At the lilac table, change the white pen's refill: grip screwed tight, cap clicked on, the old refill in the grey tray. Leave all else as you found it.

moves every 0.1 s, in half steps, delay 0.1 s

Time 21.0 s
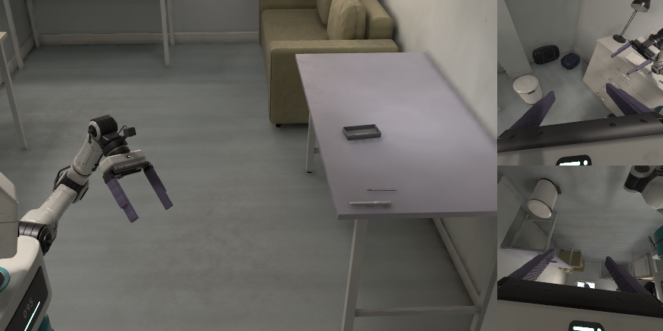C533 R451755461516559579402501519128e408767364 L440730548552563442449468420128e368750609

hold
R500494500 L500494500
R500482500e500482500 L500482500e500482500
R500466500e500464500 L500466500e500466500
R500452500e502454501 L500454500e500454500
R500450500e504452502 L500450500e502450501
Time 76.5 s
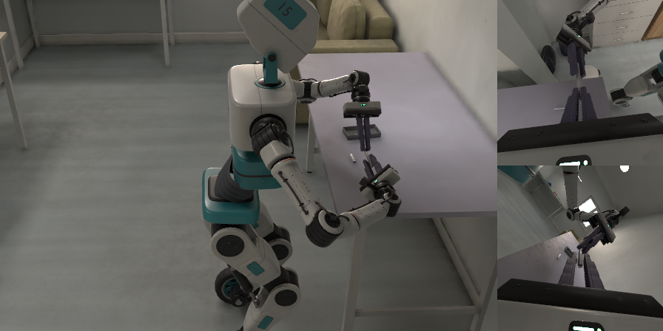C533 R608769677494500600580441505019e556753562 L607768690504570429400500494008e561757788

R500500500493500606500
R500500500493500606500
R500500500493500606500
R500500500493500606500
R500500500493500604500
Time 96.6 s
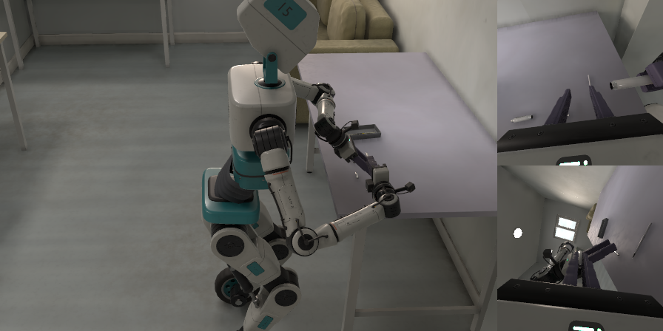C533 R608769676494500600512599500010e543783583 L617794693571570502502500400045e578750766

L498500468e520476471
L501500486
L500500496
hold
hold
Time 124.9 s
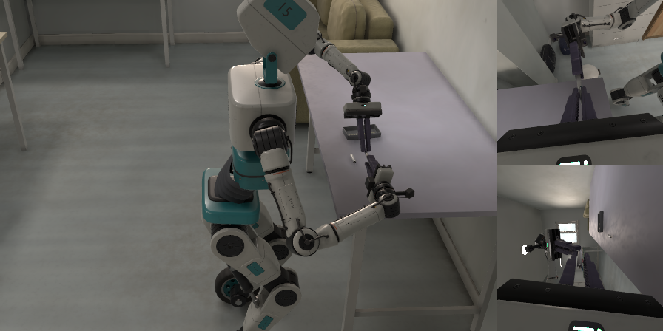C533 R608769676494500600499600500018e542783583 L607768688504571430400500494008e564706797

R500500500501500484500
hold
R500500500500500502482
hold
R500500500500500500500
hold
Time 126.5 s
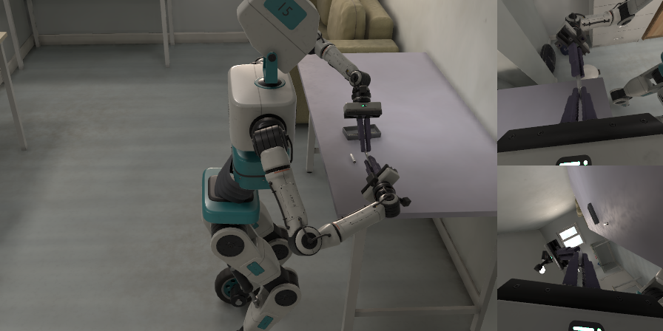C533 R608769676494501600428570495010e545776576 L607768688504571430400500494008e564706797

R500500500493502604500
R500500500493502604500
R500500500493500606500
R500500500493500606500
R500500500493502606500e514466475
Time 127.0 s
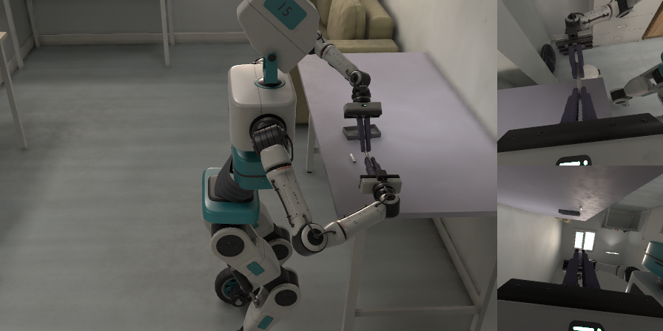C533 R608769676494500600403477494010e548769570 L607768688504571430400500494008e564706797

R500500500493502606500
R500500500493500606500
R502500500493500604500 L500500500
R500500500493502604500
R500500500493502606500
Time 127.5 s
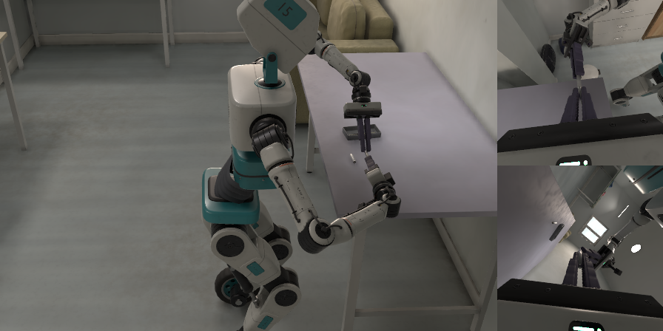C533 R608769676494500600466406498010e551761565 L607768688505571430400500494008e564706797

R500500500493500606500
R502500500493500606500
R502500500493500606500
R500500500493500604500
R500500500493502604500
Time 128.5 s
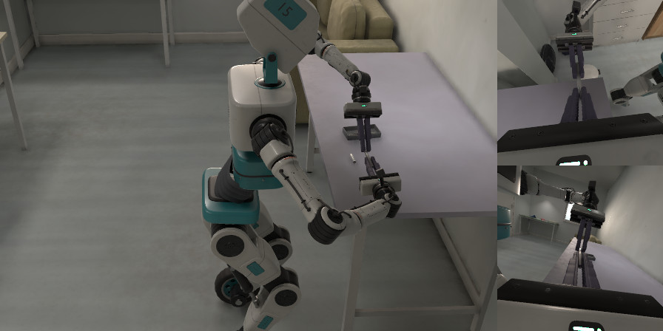C533 R608769676495500600599509505010e557748561 L607768688504571430400500494008e564706797

R500500500493500604500
R500500500493500604500e516472499
R500500500493500606500
R500500500493500606500
R500500500493500604500
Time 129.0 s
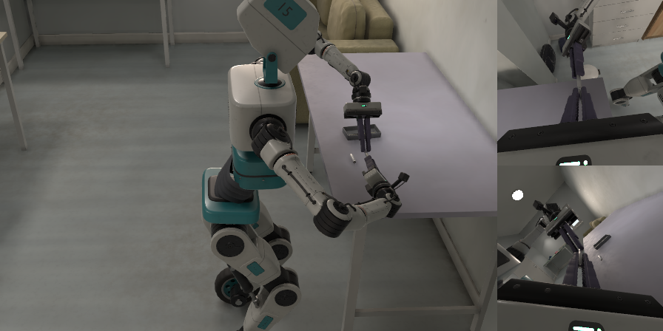C533 R608769676495500600546589502010e561742560 L607768688504571430400500494008e564706797

R500500500494500594500
R500500502495500578500
R500500502497500546500
R500500500499500516500
hold
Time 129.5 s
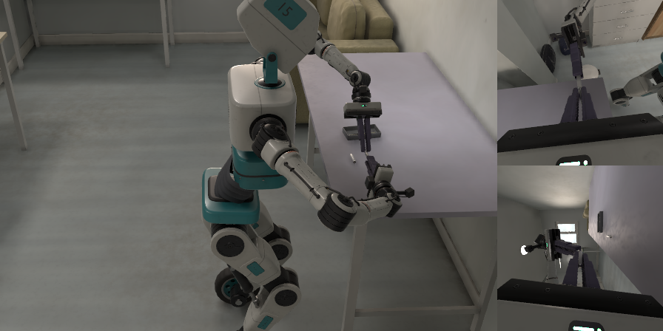C533 R608769676494501600481598498010e563738560 L607768688504571430400500494008e564706797

hold
R500500500500500500510
R500500500500500500509
hold
hold
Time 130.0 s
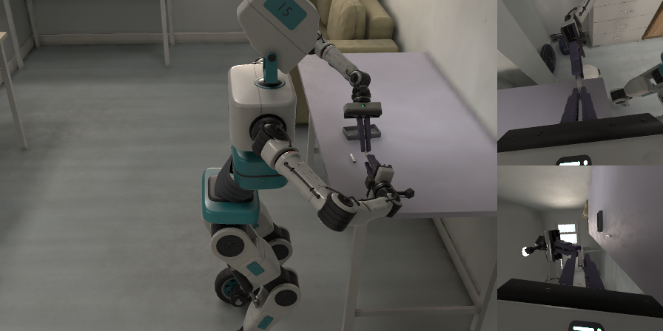C533 R608769676494501600481598498020e563738560 L607768688504571430400500494008e564706797

R500500500501500482500
R500500500503500450500
R500502500505500422500
R500500500506500404500
R500500500505500396500
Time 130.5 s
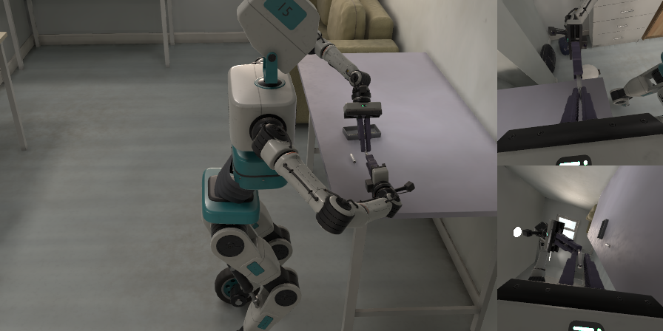C533 R608769676494500600533594502019e561742560 L607768688504571430400500494008e564706797

R500500500505500396500
R500500500507498396500
R500500500507498394500
R500500500507500394500
R498498500507500394500
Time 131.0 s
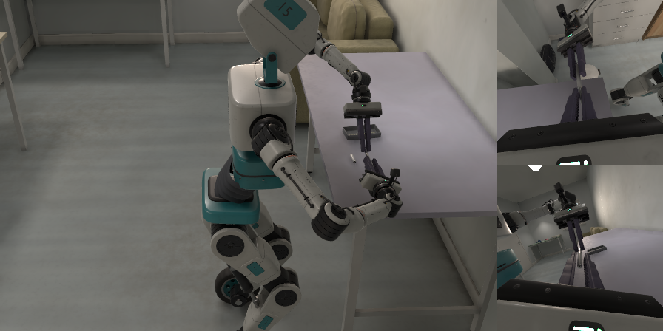C533 R608769676494500600597523506019e558748561 L607768688504571430400500494008e564706797

R500500500507500394500
R500500500507500394500
R500500500505500396500e490516503
R500500500505500396500
R500500500507500394500
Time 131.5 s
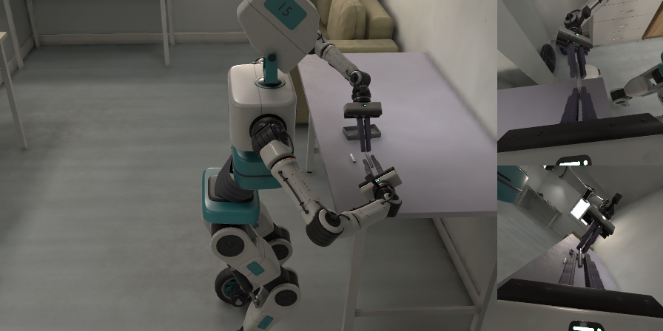C533 R608769676494501600572431505019e555754562 L607768688504571430400500494008e564706797

R500500500507500394500
R500500502507500394500
R500500500507500394500
R500500500507500396500
R500500500507500396500
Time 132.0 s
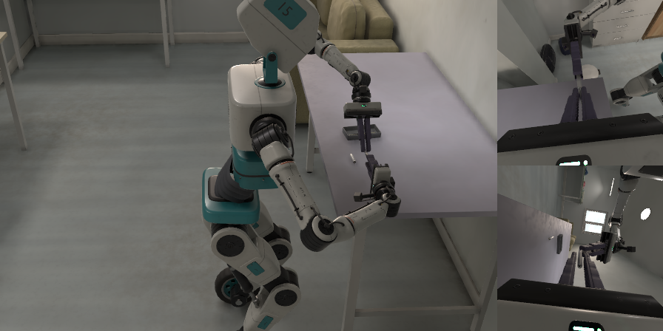C533 R608769676494501600481402500019e551761565 L607768688504571430400500494008e564706797

R500500500507498394500e491524511
R500500500505500394500
R500500502507500394500
R500500500507498394500
R500500500507498396500
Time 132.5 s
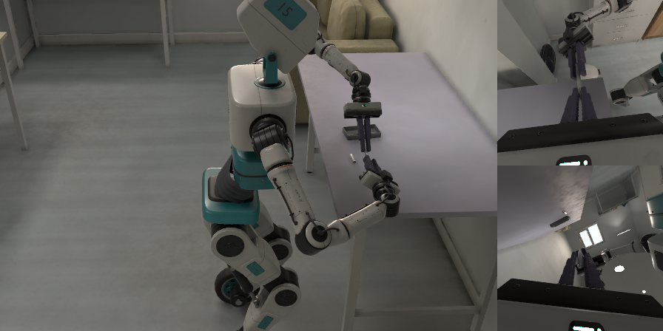C533 R608769676494500600407464495019e548769569 L607768688504571430400500494008e564706797

R500500500507500396500
R500500500507500394500
R500500500505500394500
R500500500505500394500
R500500502507500394500
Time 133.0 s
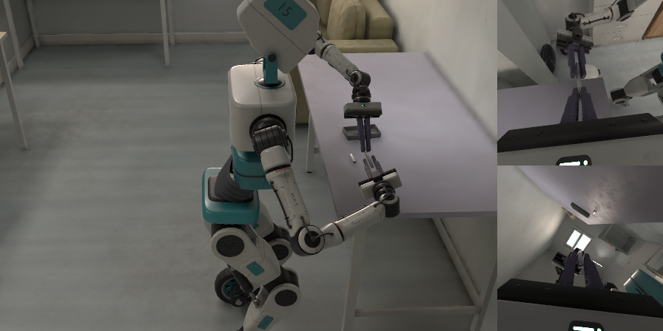C533 R608769676495501600419559495019e545777575 L607768688504571430400500494008e564706797

R500500502507498394500
R500500500505498396500e494518524
R500500500505500402500
R500500500506500410500
R500500500504500436500
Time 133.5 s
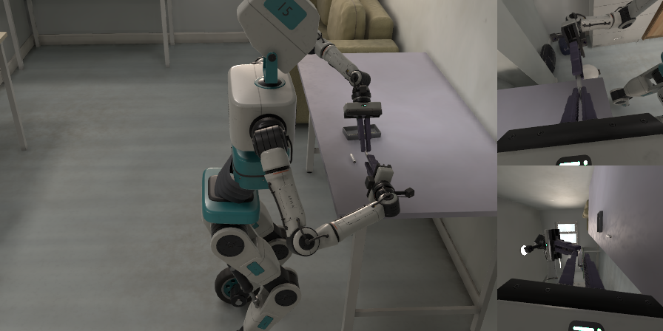C533 R608769676494500600500600500019e543782583 L607768688504571430400500494008e564706797

R500500500502500470500
hold
hold
R500500500500500502481
hold
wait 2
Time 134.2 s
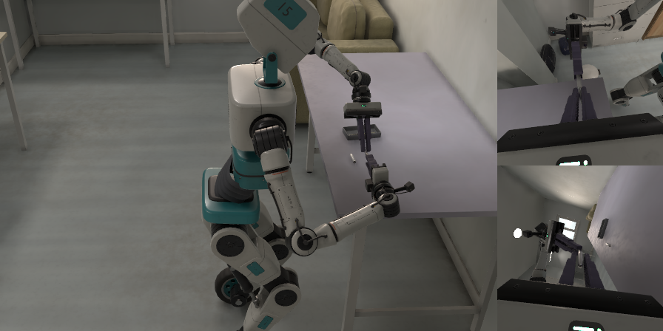C533 R608769676494500600513599500018e542783584 L607768688504571430400500494008e564706797

hold
hold
R500500500499500518500
R500500500497500550500
R500500500495500578500
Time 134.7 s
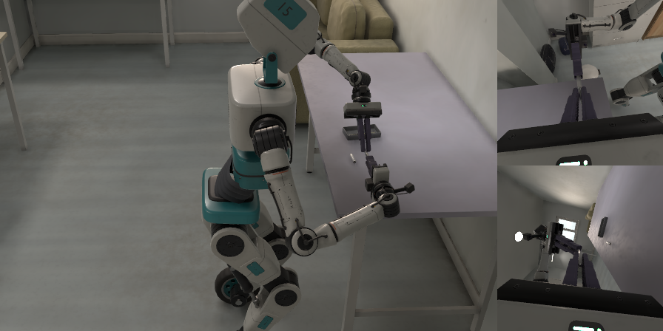C533 R608769676494500600495600499010e542782582 L607768688504571430400500494008e564706797

R500500500494500594500
R500500500493500602500
R500500500493500606500
R500500500493500606500e512472469
R500500500495500606500
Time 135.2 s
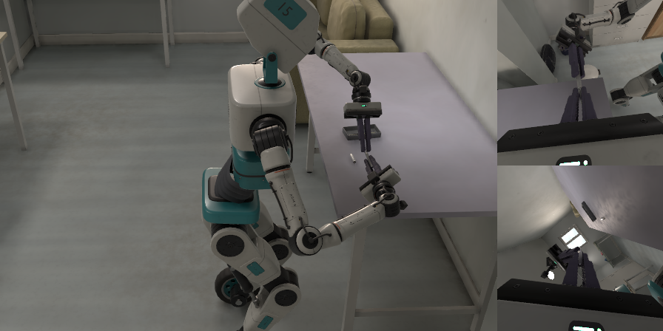C533 R608769676494501600416554495010e545776575 L607768688504571430400500494008e564706797

R500500500493500604500
R500500500493500604500
R500500500493500606500
R500500500493500606500
R500500500493502606500
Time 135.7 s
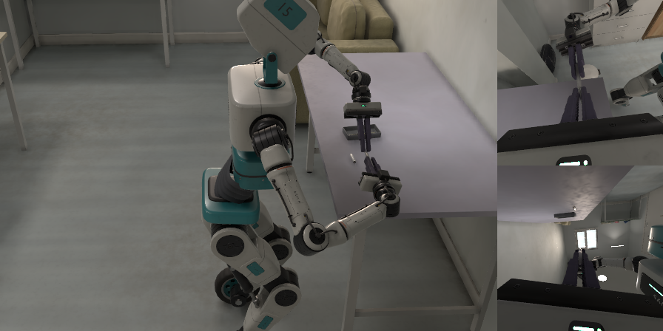C533 R608769676494500600409459495010e548769569 L607768688504571430400500494008e564706797

R500500500493502606500
R500500500493500606500
R500500500493500606500
R500500500493500604500
R500500500493500604500e515466485
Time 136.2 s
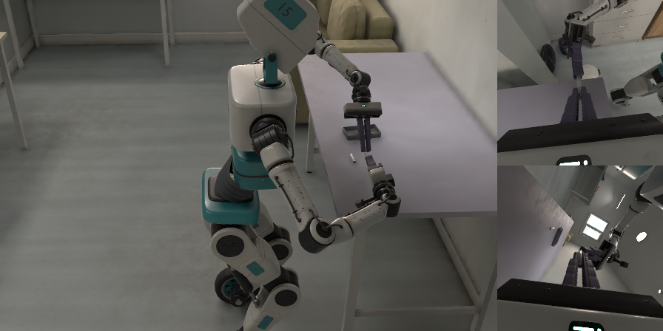C533 R608769676494500600486401499010e551761565 L607768688504571430400500494008e564706797

R500500500493500606500
R500500500493500606500
R500500500493500606500
R500500500493500606500
R500500500493500604500
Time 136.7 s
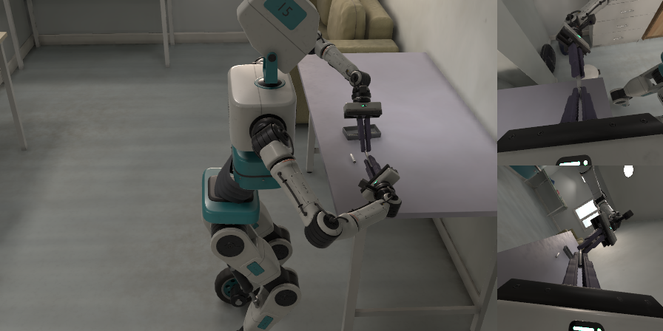C533 R608769676494500600576435505010e555754562 L607768688504571430400500494008e564706797

R500500500493500604500
R500500500493500606500
R500500500493500606500
R500500500493500606500
R500500500493500606500
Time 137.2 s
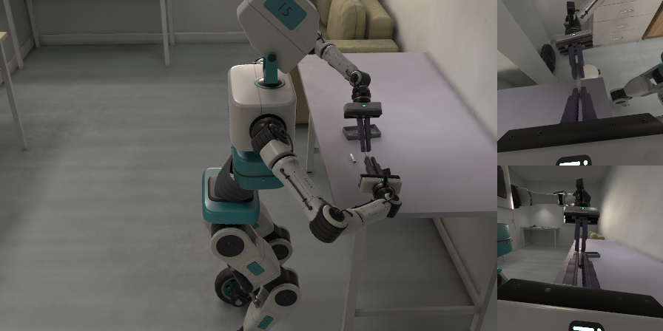C533 R608769676494500600596529506010e558748561 L607768688504571430400500494008e564706797

R500500500493500604500
R500500500493500604500
R500500500493500606500
R500500500493500606500
R500500500493500600500
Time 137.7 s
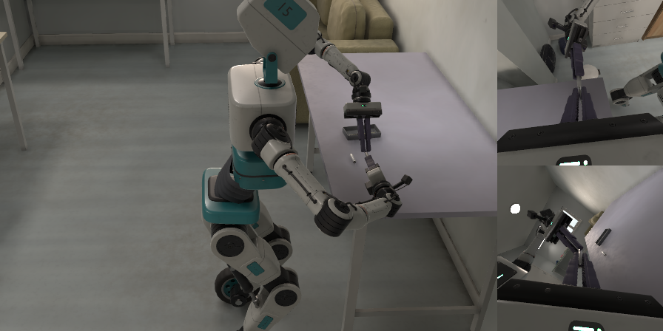C533 R608769676494500600528596501010e561742560 L607768688504571430400500494008e564706797

R500500500494500590500
R500500500496500564500
R500500500498500530500
hold
hold
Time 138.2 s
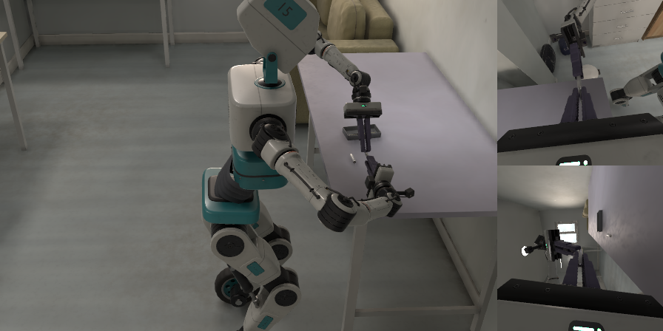C533 R608769676494501600481598498010e563739560 L607768688504571430400500494008e564706797

L500500500500500500520
hold
hold
hold
L500500502
L499500510
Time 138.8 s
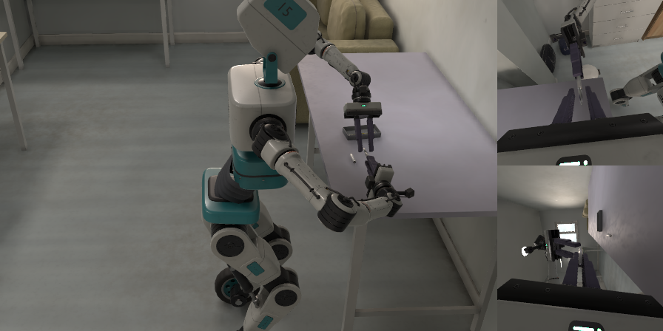C533 R608769676494501600481598498010e563739560 L607768688504571430400500494028e564706797

L499498520
L497498538
L498502554500500500517
L497514570498500500500
L499526578496500500500
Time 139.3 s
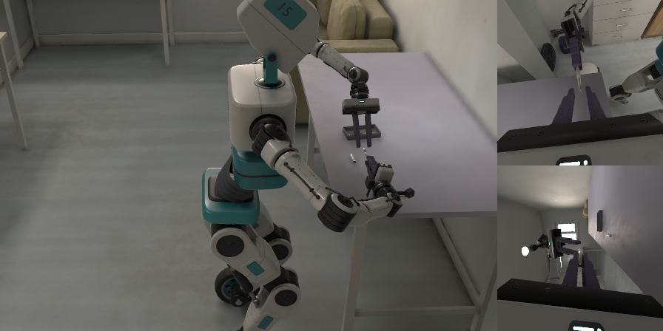C533 R608769676494501600481598498010e563739560 L607769700504571430400500494028e556710805

L498538584494498500500e443534540
L500546586492498499500e441530536
L498552588492498499500
L500552588492498499500
L500550588492498499500
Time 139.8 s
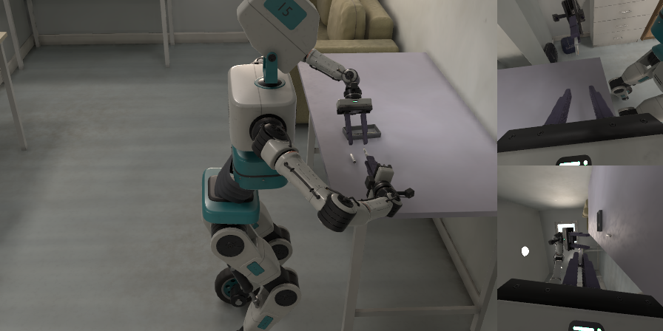C533 R608769676494501600481598498010e563739560 L606781724506565425400500492045e541719814

L500552586494498500500
L500548582494498500500
L499542572494498500500
L498530552
L500518530498500500500
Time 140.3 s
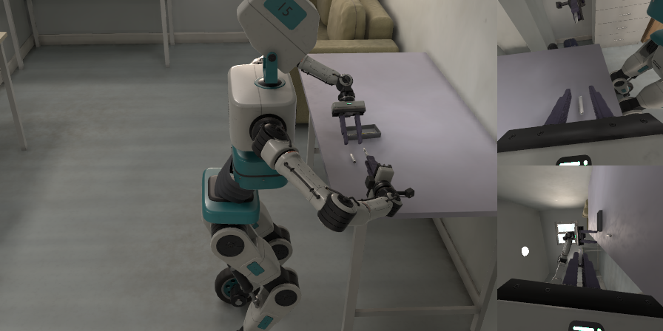C533 R608769676494501600481598498010e563739560 L606793744508561421400500490045e533724816

L501508514
hold
hold
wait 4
L500508498500500500487
L502518496
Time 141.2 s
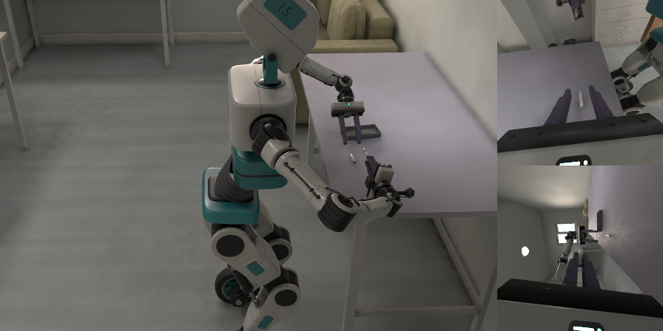C533 R608769676494501600481598498010e563739560 L606794746508560421400500490045e534725816

L505530492
L505540488e525506492
L505546488e521512491
L505542490e521514491
L502536494e515512493
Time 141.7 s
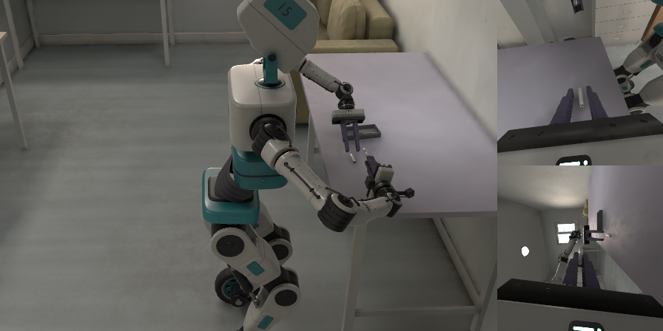C533 R608769676494501600481598498010e563739560 L607803743507560420400500490032e539728814

L502526498
L500516500
L500508500
hold
hold
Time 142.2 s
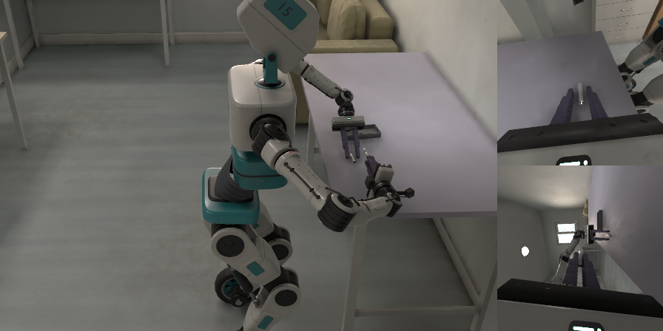C533 R608769676494501600481598498010e563739560 L608808743508560420400500490032e540730813

L500502500500500500468
hold
hold
hold
hold
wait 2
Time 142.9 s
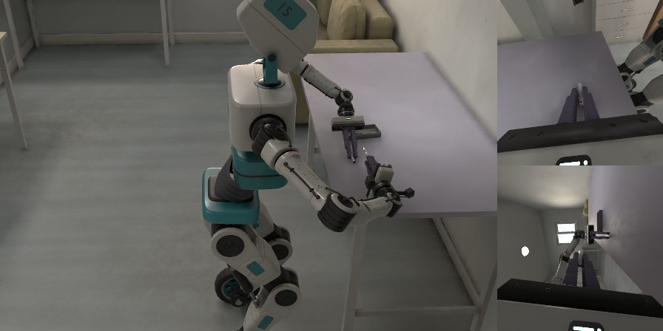C533 R608769676494501600481598498010e563739560 L608808743508560420400500490014e540730813

hold
L502494500
L500484498
L498466494
L499452488500502500500
L498440474
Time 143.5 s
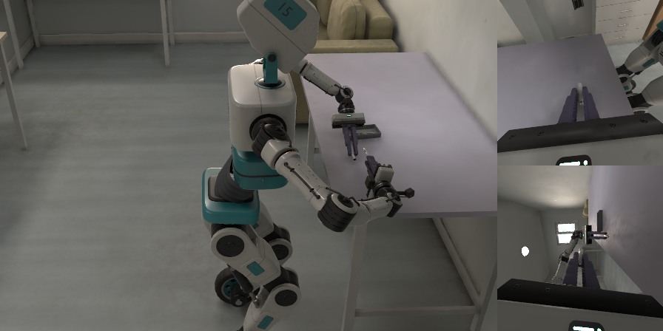C533 R608769676494501600481598498010e563739560 L607802741508560421400500491014e538727814

L497434456
L496432442498502500500
L496432434
L497434430498502500500
L497434430e522476494
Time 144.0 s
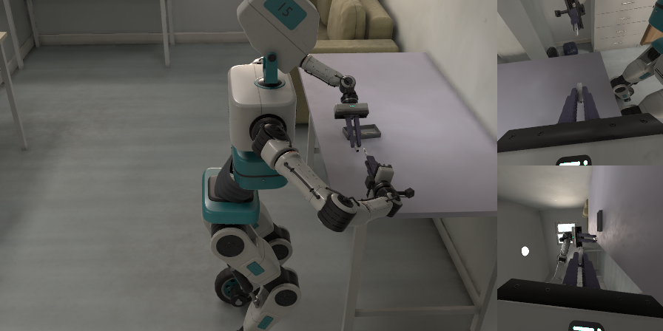C533 R608769676494501600481598498010e563739560 L606784726506560420400500492014e539722814

L497436432498504500500e525474490
L496440434e525476490
L496452442
L499464452
L500480468
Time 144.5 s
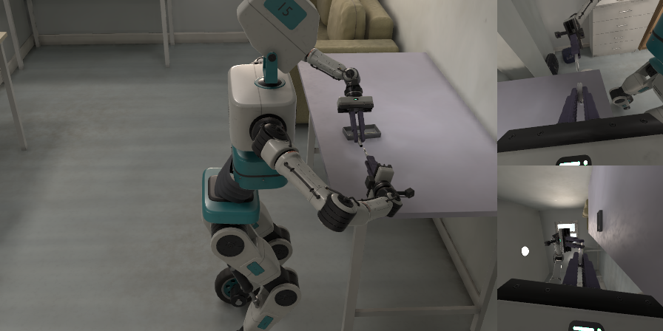C533 R608769676494501600481598498010e563739560 L606769709505560420400500494014e546716811

L501492484
L500496494
hold
hold
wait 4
L500502496
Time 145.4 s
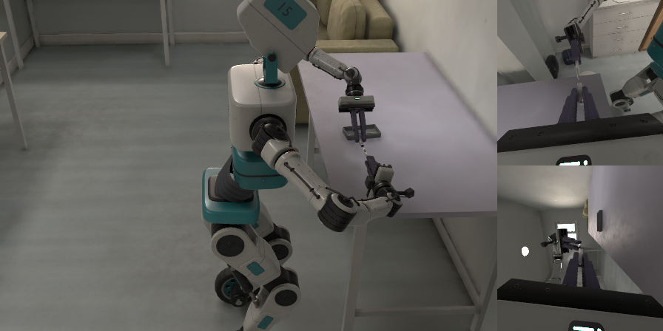C533 R608769676494501600481598498010e563739560 L606768707505559420400500494014e547716811

L501500492
L503500484502500500500
L504500476
L504500468
L503500462
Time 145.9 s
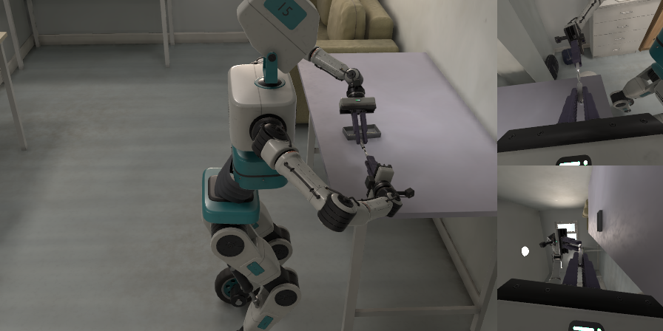C533 R608769676494501600481598498010e563739560 L606768701505560420400500494014e551715808

L503500460
L503498462
L502500470
R500500500500500496500 L501500480
R500500502502500470500 L501500488e509492493
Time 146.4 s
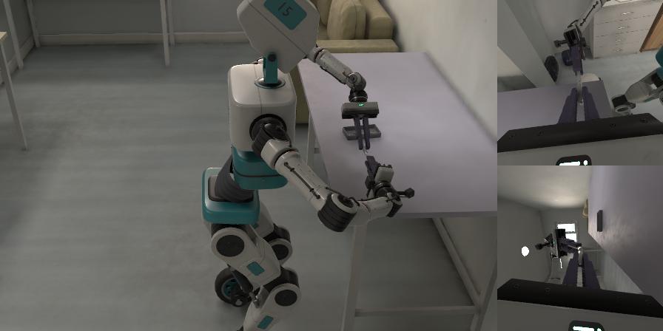C533 R608769676494501600482598498010e562739560 L607768693505560420400500494014e557714804

R500498502504500442500 L501500492
R500498502505500422500
R498498502506500410500e494514502
R498500504506500406500 L498500498
R498500504506498406500
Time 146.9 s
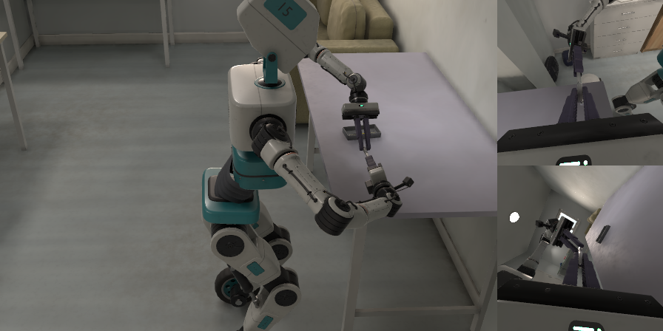C533 R608769676495501600551586502010e560742560 L607768692505560420400500494014e558713804

R500500504506498406500
R500500504506500406500
R500500502506500414500 L500500496
R500500502505500428500 L501500492
R500500504503500458500 L501500488
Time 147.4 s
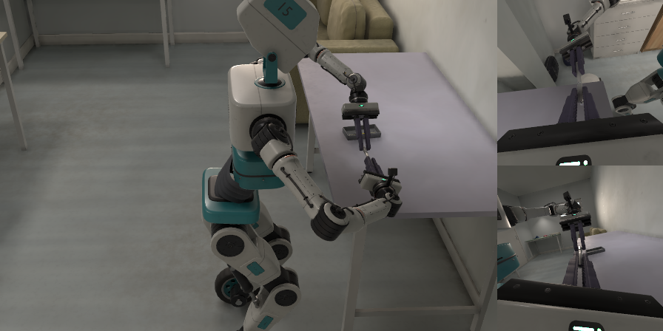C533 R608769676494501600597522505010e558747561 L607768692505560420400500494014e558713803

L499500482
R497498508502500498500 L497498478
L498498476
L498498476
R495498516 L497498478
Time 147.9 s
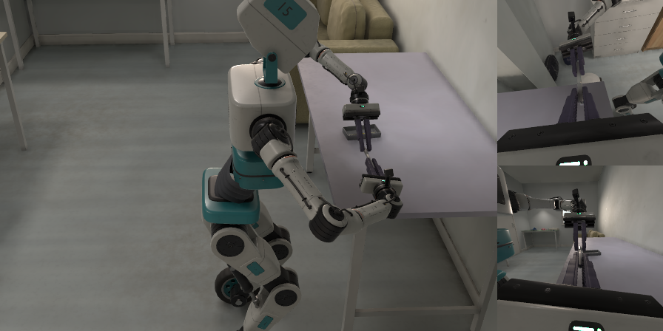C533 R608769674494501600599516505010e557748560 L608768690506562421400500493014e560711802

hold
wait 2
L495498484
L495498490
L494498498
L496498504
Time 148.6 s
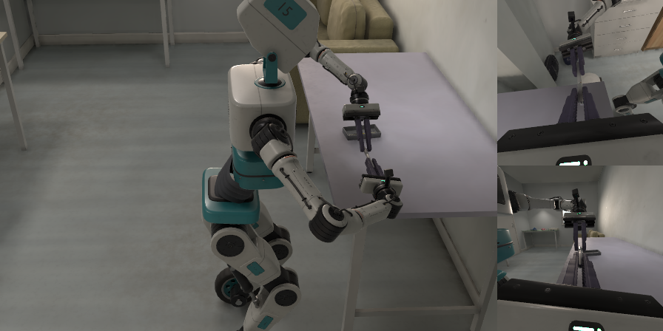C533 R608769675494501600599516505010e557748560 L607768690506561421400500493014e559712802

L497500508
L497500510
hold
L500500504
hold
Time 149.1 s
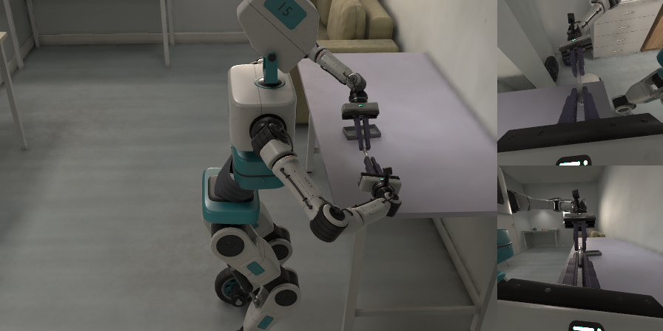C533 R608769677494501600598517506010e558748561 L607768692505560420400500494014e558713804

hold
R502500498500500498540
hold
R500500498
hold
hold
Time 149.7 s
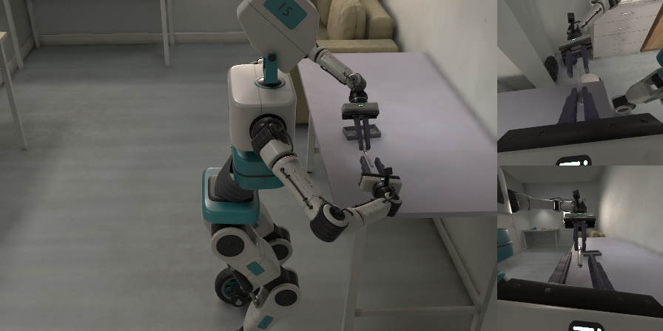C533 R608769676494501600599516506050e558748561 L607768692505560420400500494014e557713804

hold
R500500496500500500530
R501498488
R502496472 L500500502
R503496456 L500500504
